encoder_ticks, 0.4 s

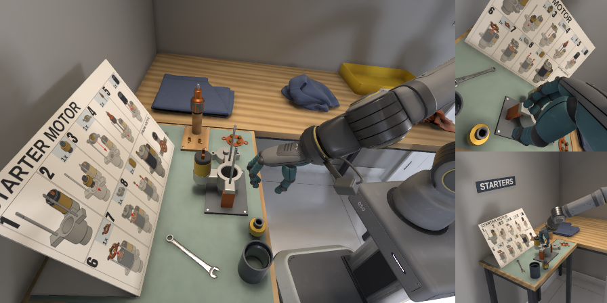R joints 50 10 60 109 -47 45 66, 507 -5 164, -1 -2 -100, 87 -50 0, 31, tips 13 18 105, 20 61 105, 5 61 105. Torso joints 522. Base. Camera 670 267 516, -19 -71 -68, -98 15 12
2611,2158,2732,3293,1518,2558,2796,31,13,18,105,20,61,105,5,61,105,522,0,0,2048

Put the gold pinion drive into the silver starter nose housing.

2501,2246,2658,3373,1309,2516,3023,31,13,17,105,20,61,105,5,61,105,522,0,0,2048
